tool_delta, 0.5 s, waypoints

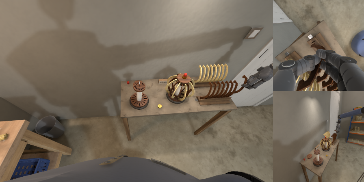R 805 649 541, -18 98 7, -57 -5 -82, 0, tips 0 -5 174, 15 3 175, -15 8 177. Base. Head 8 53. Camera 870, -1 80 60, 100 1 0

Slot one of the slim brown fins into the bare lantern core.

R527553499499500493500t500523486i500484492m500477488 B500500500
